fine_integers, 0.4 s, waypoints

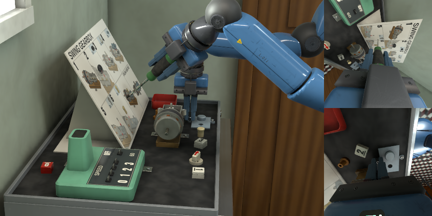R 610 -131 24, 0 0 -100, -100 -8 0, 8. L 652 135 238, 66 -34 -67, 59 -31 74, 30. Base. Camera 428 1333 596, 17 -92 -35, -98 -18 2
60998,-13132,2391,23093,-21297,9,780,65244,13465,23761,20275,12293,5470,2971,0,0,0

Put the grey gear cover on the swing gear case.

61043,-13133,2038,23081,-21324,26,0,65232,13464,23791,20267,12288,5476,0,-4,8,3
